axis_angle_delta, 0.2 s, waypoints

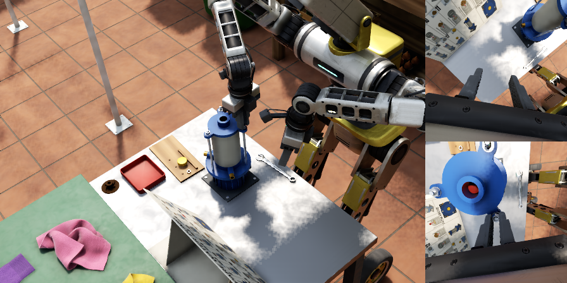R 358 -96 283, 0 0 -100, -99 -14 0, 12. L 388 114 337, 16 -21 -97, -80 -59 0, 50. Base. Camera 1080 853 1438, -38 -59 -71, -78 62 -10

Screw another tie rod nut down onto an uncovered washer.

right position: 0.1 -0.1 -0.3; rotation: 0.00 0.00 -1.00 5.5; gripper: 0.8
left position: 0.1 0.0 0.0
